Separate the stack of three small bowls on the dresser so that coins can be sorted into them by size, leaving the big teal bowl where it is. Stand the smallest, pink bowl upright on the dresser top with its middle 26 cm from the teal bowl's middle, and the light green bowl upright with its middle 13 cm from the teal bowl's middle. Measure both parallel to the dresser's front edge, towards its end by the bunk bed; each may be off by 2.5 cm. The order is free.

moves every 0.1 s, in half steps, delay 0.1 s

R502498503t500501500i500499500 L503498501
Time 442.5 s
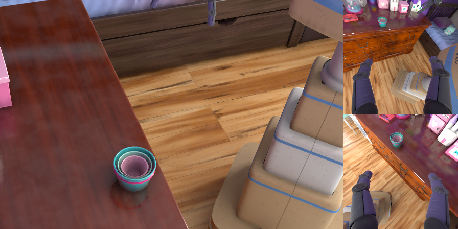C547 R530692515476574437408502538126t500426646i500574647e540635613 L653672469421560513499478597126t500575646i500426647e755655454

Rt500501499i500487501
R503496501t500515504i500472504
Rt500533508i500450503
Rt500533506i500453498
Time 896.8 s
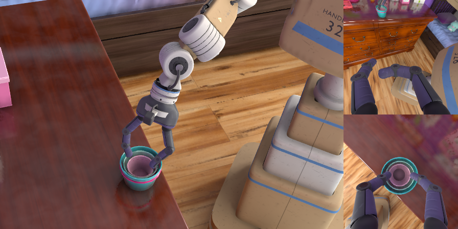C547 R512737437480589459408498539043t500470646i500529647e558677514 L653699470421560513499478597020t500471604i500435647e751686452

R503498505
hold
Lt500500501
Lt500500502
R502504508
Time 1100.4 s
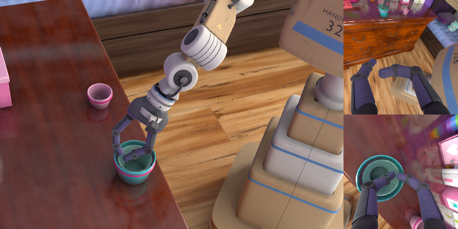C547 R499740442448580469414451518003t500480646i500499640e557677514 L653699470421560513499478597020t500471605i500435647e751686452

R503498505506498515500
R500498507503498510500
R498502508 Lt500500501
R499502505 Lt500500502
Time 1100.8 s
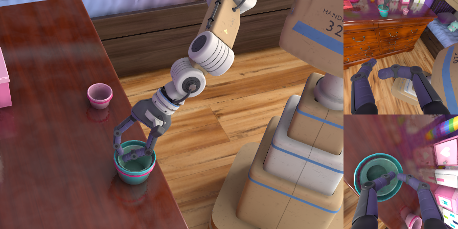C547 R499740442443577471418445515003t500480646i500499640e557677514 L653699469421560513499478597020t500471603i500435647e751686452

R500502504
R501502506
hold
R503500505 Lt500500499
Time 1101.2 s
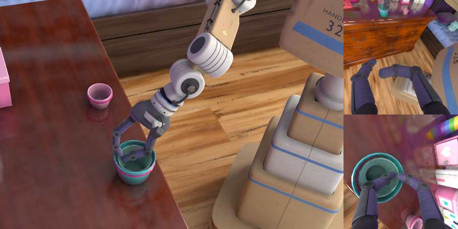C547 R499741442443577470418445515003t500480646i500499640e557678514 L653699469421560513499478597020t500471605i500435647e751686452

Ri500501500 Lt500500498
R504498507
R506498506
Lt500500501
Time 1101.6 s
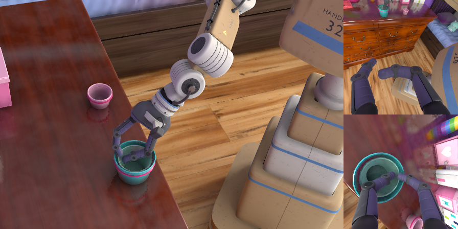C547 R499741442443577471418445515004t500480646i500500641e557678514 L653699469421560513499478597020t500471603i500435647e751686452

R505498504i500499500 Lt500500502
R503496505i500498500
R503494505i500497499
R501492506i500495499
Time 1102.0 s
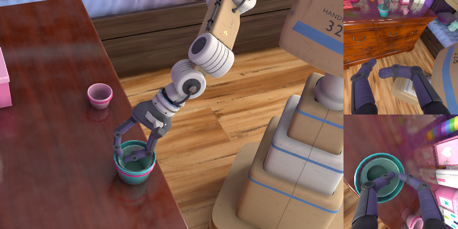C547 R499741442443577471418445515004t500480646i500500641e557678514 L653699470421560513499478597020t500471605i500435647e751686452

R501492506i500495498 Lt500500499
Lt500500498
Ri500499498
R503496505i500502498
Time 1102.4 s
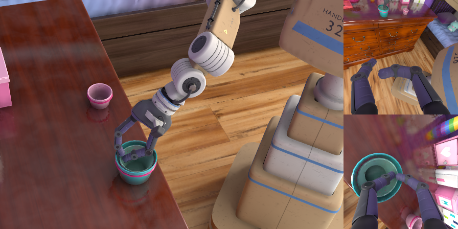C547 R499740442443577471418445515000t500480646i500496640e557677514 L653699470421560513499478597020t500471603i500435647e751686452

Ri500505499 Lt500500501
Ri500507504
Ri500505505 Lt500500502
Lt500500501
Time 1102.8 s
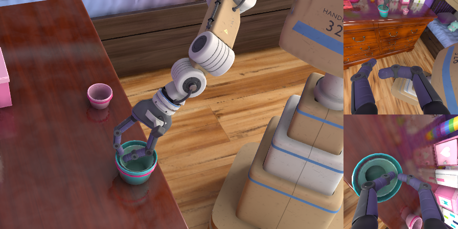C547 R499740442443577471418445515006t500480646i500502641e557677514 L653699470421560513499478597020t500471605i500435647e751686452

Ri500501502
Ri500501502 Lt500500498
Ri500502503
hold
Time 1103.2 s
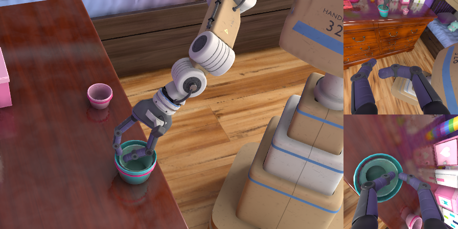C547 R500740442443577471418445515007t500480646i500503644e557677514 L653699470421560513499478597020t500471604i500435647e751686452

Ri500502501
Ri500501499 Lt500500501
Ri500500497 Lt500500502
Ri500500496
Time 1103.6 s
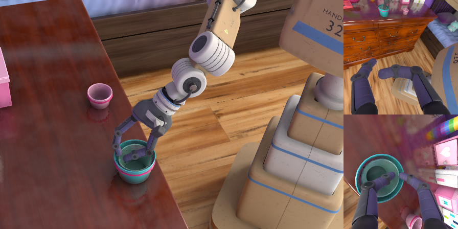C547 R500740442443577471418445515006t500480646i500502643e557677514 L653699469421560513499478597020t500471604i500435647e751686452

Ri500500497
Ri500500501
Ri500497499 Lt500500499
Ri500497500 Lt500500498
Ri500497499
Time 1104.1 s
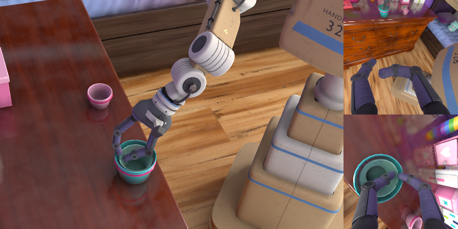C547 R499740442443577471418445515004t500480646i500500641e557677514 L653699470421560513499478597020t500471604i500435647e751686452

hold
Lt500500501
Lt500500502
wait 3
Lt500500499
Lt500500498
hold
hold
Lt500500501
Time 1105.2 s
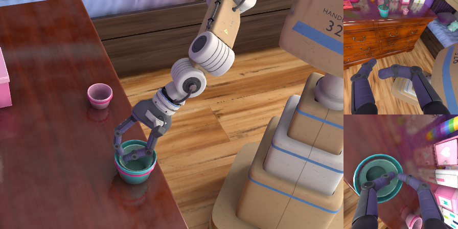C547 R499740442443577471418445515003t500480646i500499640e557677514 L653699470421560513499478597020t500471604i500435647e751686452

R503496505 Lt500500502
hold
R503500505
hold
R501500506 Lt500500499
R501500506 Lt500500498
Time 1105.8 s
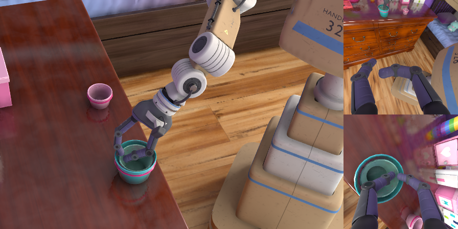C547 R500740442443577471418445515003t500480646i500499640e557677514 L653699469421560513499478597020t500471605i500435647e751686452

hold
R503500505
Lt500500501
Lt500500502
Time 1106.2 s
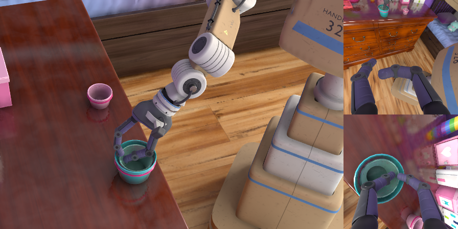C547 R500741442443577471418445515004t500480646i500500641e557677514 L653699469421560513499478597020t500471604i500435647e751686452

Ri500499499
Ri500498499
hold
Ri500498499 Lt500500498
R501498506
R501498506499500498500
R501498506498500497500
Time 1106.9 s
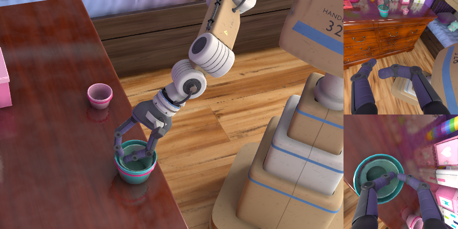C547 R500741442443577470418445515003t500480646i500499640e557677514 L653699470421560513499478597020t500471604i500435647e751686452

R501498506497500495500 Lt500500501
R501498506499500494500 Lt500500502
R501498506499500494500i500499499
R503498505497498495500
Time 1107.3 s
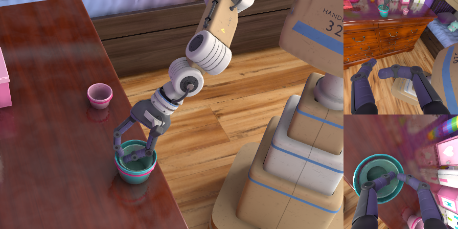C547 R499741442446579470416449516003t500480646i500499640e556677514 L653699470421560513499478597020t500471605i500435647e751686452

hold
Ri500499500 Lt500500499
Lt500500498
hold
hold
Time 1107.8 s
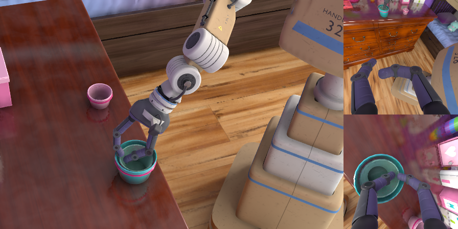C547 R500741442448579468415450516003t500480646i500499641e555677515 L653699470421560513499478597020t500471603i500435647e751686452

R501498506499500498500 Lt500500501
R501498506498500497500 Lt500500502
R501498506498500497500
hold
hold
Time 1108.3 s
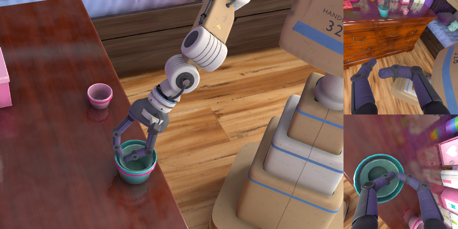C547 R499741442450580467414452516003t500480646i500499640e554677516 L653699470421560513499478597020t500471605i500435647e751686452

Lt500500499
Rt500505500i500497497 Lt500500498
Ri500494495
Ri500493494
R503498505t500504499i500491493 Lt500500501
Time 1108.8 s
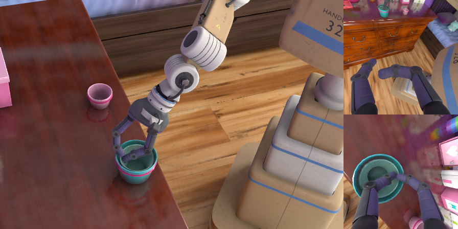C547 R499741442450580467414452516000t500483647i500498639e554677516 L653699470421560513499478597020t500471604i500435647e751686452

Rt500506499i500490493
Rt500508498i500488491
Rt500508498i500488492 Lt500500501
Rt500509497
Rt500509497 Lt500500499
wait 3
R501496506 Lt500500501
R501494506499502498500
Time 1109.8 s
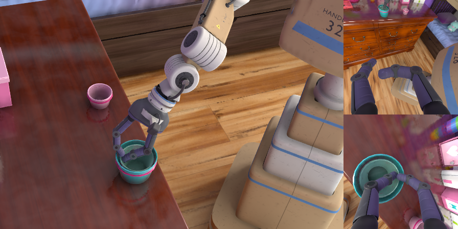C547 R500741442450580467414452516000t500484647i500499639e554676516 L653699470421560513499478597020t500471604i500435647e751686452

hold
R503496505499500498500
R503496505499500498500
Lt500500499
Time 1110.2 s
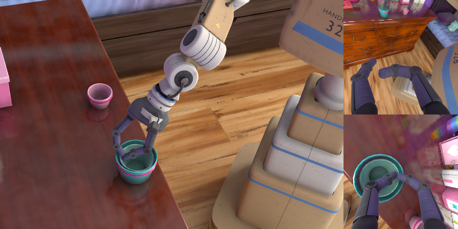C547 R500740442451581467413454517000t500484647i500499639e554676516 L653699470421560513499478597020t500471605i500435647e751686452

R501496506499502498500 Lt500501498
hold
R503496505500500500500
Lt500500501
hold
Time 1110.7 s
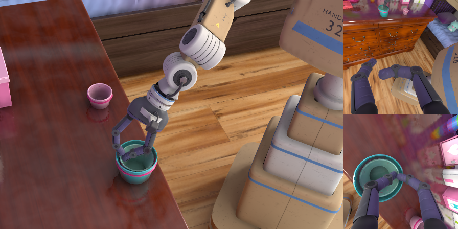C547 R500740442451581467413455518000t500484647i500499639e555676516 L653699470421560513499478597021t500472603i500435647e751686452

Lt500499502
hold
R501496506499502498500
R501496506498502497500 Lt500500498
R501496506 Lt500501497
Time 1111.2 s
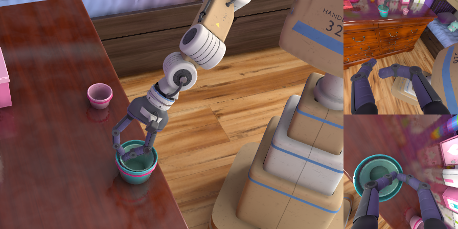C547 R499740442452581467412456518000t500484647i500498639e555677516 L653699470421560513499478597020t500471605i500435647e751686452

R502494508498502497500 Lt500501498
hold
R501496506499502498500
R501496506499502498500 Lt500500501
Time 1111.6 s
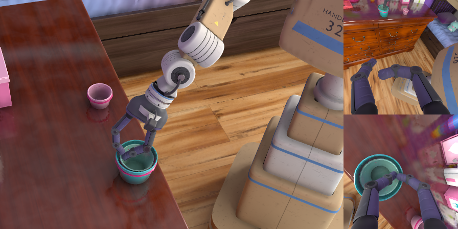C547 R499740443453582467412458520000t500484647i500498639e555677516 L653699470421560513499478597020t500472603i500435647e751686452

hold
Lt500499502
hold
hold
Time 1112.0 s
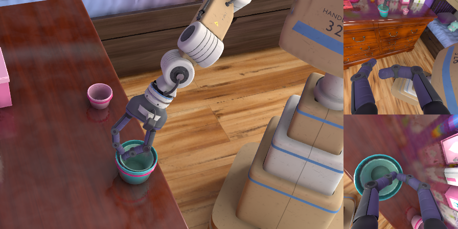C547 R499739443454582467411458520000t500484647i500498639e555677516 L653699470421560513499478597020t500471605i500435647e751686452

R504496507498500497500
R504494507497502495500 Lt500501498
hold
R501496506498502497500
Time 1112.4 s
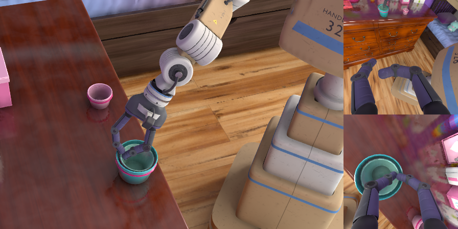C547 R499739443455583467411461522000t500484647i500498639e555676516 L653699470421560513499478597020t500472603i500435647e751686452

R501496506497502495500
R502494508497502495500
R502494508495502496500 Lt500500501
hold
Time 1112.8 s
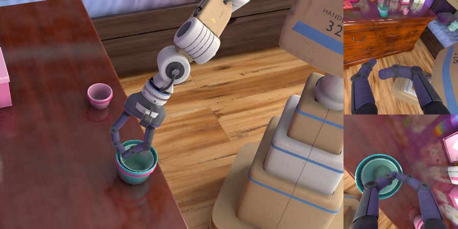C547 R499738443458584465410465524000t500484647i500498639e554676517 L653699469421560513499478597020t500472603i500435647e751686452

R502496508498500497500 Lt500499502
hold
R503498505500500500500
Lt500500498
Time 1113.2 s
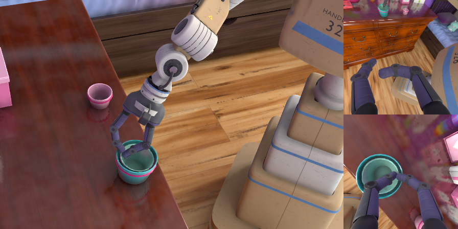C547 R499738443459584465409466524000t500484647i500498639e553676517 L653699470421560513499478597020t500471605i500435647e751686452

hold
Lt500501498
R502496508498502497500
R502496508497502495500 Lt500500501
R502496508496504493500
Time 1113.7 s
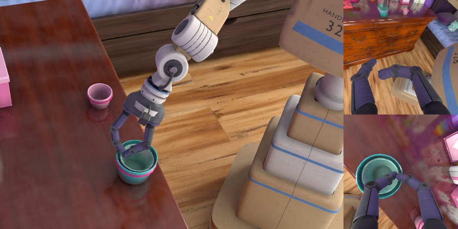C547 R499738443460585465409467525000t500484647i500498639e553676517 L653699470421560513499478597020t500472603i500435647e751686452

R502498508496504493500 Lt500500502
R501498506496502493500
R504498507495502491500e498500504 Lt500500501
R504496507496504493500
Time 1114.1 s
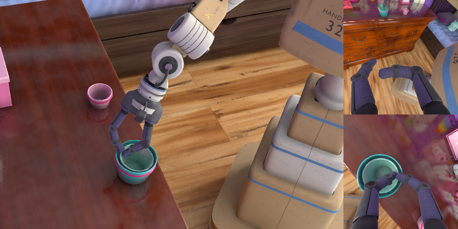C547 R499738443464586463408473528000t500484647i500497638e552676518 L653699470421560513499478597020t500472605i500435647e751686452

R502496508496504493500 Lt500500498
hold
hold
hold
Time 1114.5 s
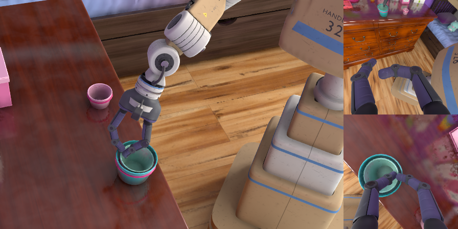C547 R499738444467586462407478530000t500484647i500497638e552676518 L653699470421560513499478597020t500472603i500435647e751686452

Lt500500501
hold
R502496508498502497500 Lt500500502
R502496508497502495500
R502498508494504494500
R504498507494504494500
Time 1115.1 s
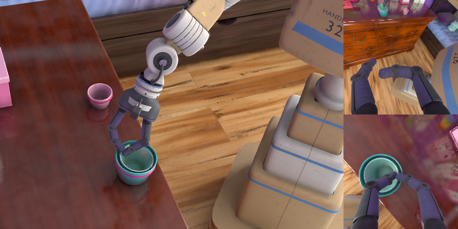C547 R499738444469587461407480531000t500484647i500497638e551676519 L653699470421560513499478597020t500472605i500435647e751686452

R504496507496504493500 Lt500500498
R502496508496504493500 Lt500500497
R504498507496504493500 Lt500500498
R504498507496504493500
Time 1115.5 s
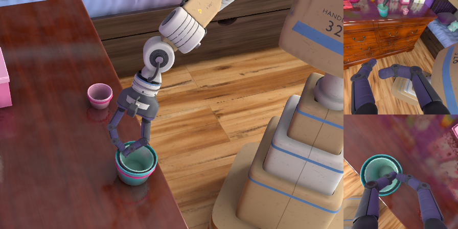C547 R499738444472587459407486535000t500484647i500497638e550676520 L653699470421560513499478597020t500472603i500435647e751686452

R503496505497502495500 Lt500500501
hold
Lt500500502
Lt500500502
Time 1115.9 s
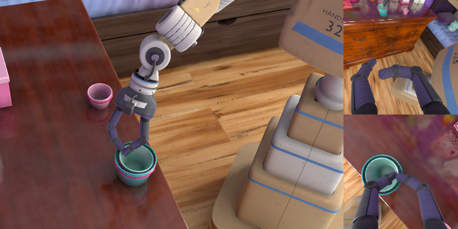C547 R499738444474587458407490536000t500484647i500497638e550676520 L653699470421560513499478597020t500471603i500435647e751686452

R504498507
hold
hold
R504496507496502498500 Lt500500498
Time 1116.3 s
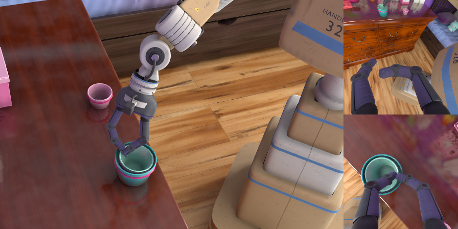C547 R499738444474587458407490536000t500484647i500497638e549676520 L653699470421560513499478597020t500472605i500435647e751686452

R504496507495502496500 Lt500500497
R504496507497502495500
R503496505497502495500
R503496505495502496500 Lt500500501
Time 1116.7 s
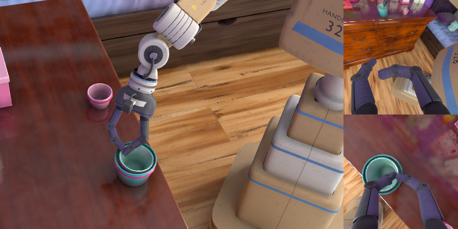C547 R499738445476587457408493538000t500484647i500497638e548676521 L653699470421560513499478597020t500471602i500435647e751686452

R504496507495502496500
R504494507497502495500 Lt500500502
R504496507498502497500 Lt500500502
hold
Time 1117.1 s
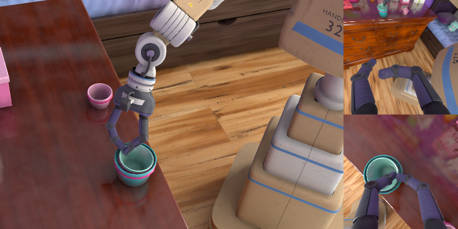C547 R499738445478587455408498539000t500484647i500497638e547676522 L653699470421560513499478597020t500471604i500435647e751686452

hold
R503496505
Lt500500498
hold
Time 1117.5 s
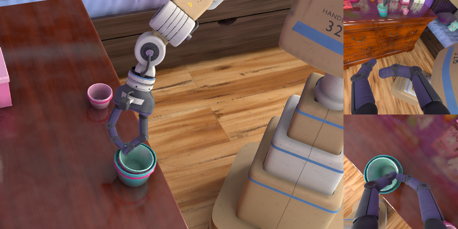C547 R499738445478587455408498540000t500484647i500497638e547676523 L653699470421560513499478597020t500471605i500435647e751686452

R503496505499500498500
R503496505496500498500
R504496507496502498500
R504496507498502497500e494494506 Lt500500501
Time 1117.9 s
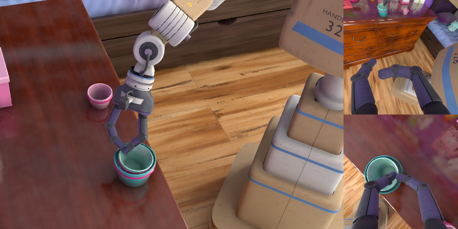C547 R499737445479586454408499540000t500484647i500497638e546676524 L653699470421560513499478597020t500471603i500435647e751686452

R504494507497502495500e495498503 Lt500500502
R504494507495500496500e498504504
R503496505495500496500e498506501
R503496505496502498500
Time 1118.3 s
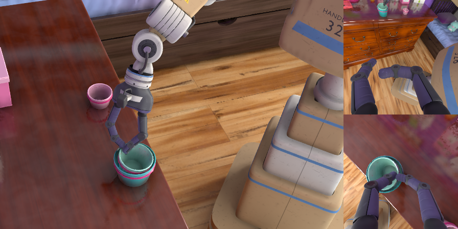C547 R499737445482586452409503541000t500484647i500497638e544675526 L653699470421560513499478597020t500471605i500435647e751686452

R503496505498502497500 Lt500500498
hold
hold
hold
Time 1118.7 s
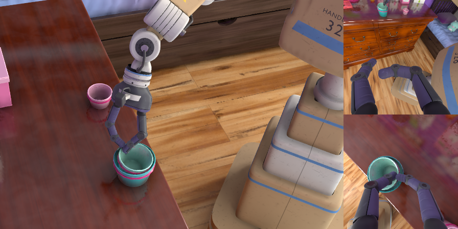C547 R499737445483586451409506541000t500484647i500496638e544675526 L653699470421560513499478597020t500471603i500435647e751686452

Lt500500501
hold
Lt500500502
R505496504 Lt500500501
R507496503
Lt500500498
hold
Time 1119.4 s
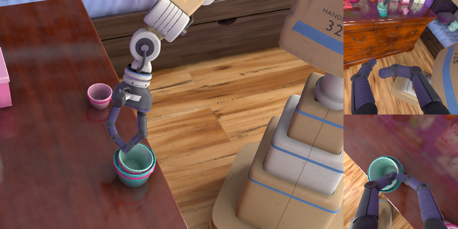C547 R499737445483586451409506541000t500484647i500496638e544675526 L653699470421560513499478597020t500471605i500435647e751686452

hold
R503496505
R503494505497500499500 Lt500500501
R503494505496502498500 Lt500500502
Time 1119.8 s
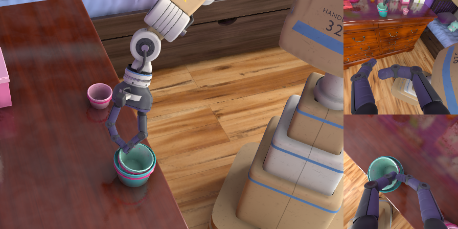C547 R499736445483585451409506541000t500483647i500496638e543675526 L653699470421560513499478597020t500471603i500435647e751686452

R503494505498502497500
R503494505498502497500
R505494504498500497500
R505494504496500498500
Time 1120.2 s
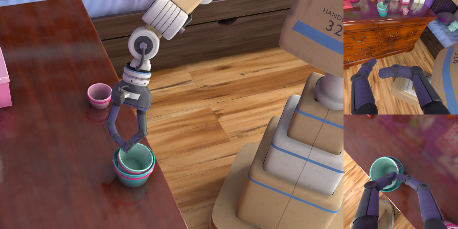C547 R499736445485585449410509542000t500483647i500496637e543675526 L653699470421560513499478597020t500471605i500435647e751686452

R503494505496502498500 Lt500500498
R504494507498502497500 Lt500501497
R504494507498500497500
hold
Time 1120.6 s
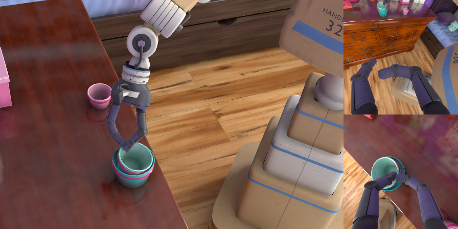C547 R499735445487584448410512542000t500483647i500496637e542675528 L653699470421560513499478597021t500472602i500435647e751686452

Lt500500501
hold
Lt500499502
hold
R505496504 Lt500499502
R503494505499500498500 Lt500500501
R503492505496500498500 Lt500501498
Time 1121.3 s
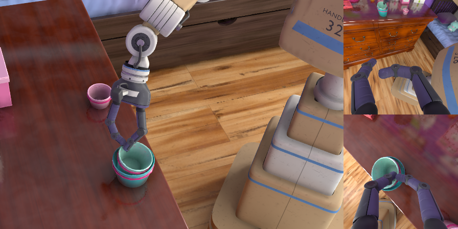C547 R499735445487584448410512542000t500483647i500496637e542675528 L653699470421560513499478597020t500471605i500435647e751686452

R505492504
R503492505498500497500
R503492505
R505494504499500498500
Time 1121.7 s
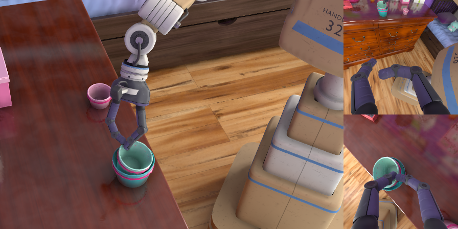C547 R499734445489584446411515542000t500483647i500496637e542674528 L653699470421560513499478597021t500472603i500435647e751686452

R505492504497502499500
R503492505496502498500 Lt500499501
R503494505 Lt500499502
hold
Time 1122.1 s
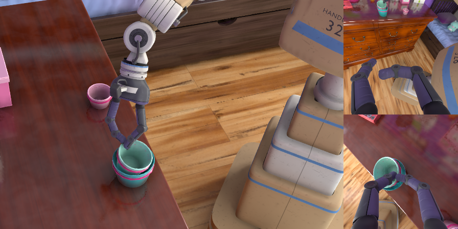C547 R499733445490583445411517543000t500483647i500496637e541674529 L653699470421560513499478597020t500472603i500435647e751686452

hold
R503496505 Lt500500498
Lt500501498
hold
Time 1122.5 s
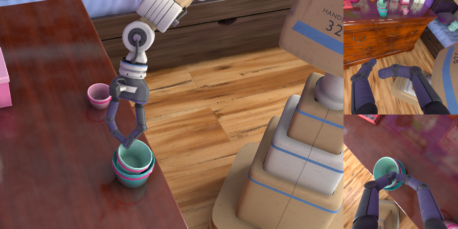C547 R499733445490583445411517542000t500483647i500496637e541674529 L653699470421560513499478597020t500471603i500435647e751686452

R507496503501500502500
R507494503503500505500
R507492500504500507500 Lt500499501
R507492500506500506500 Lt500499502
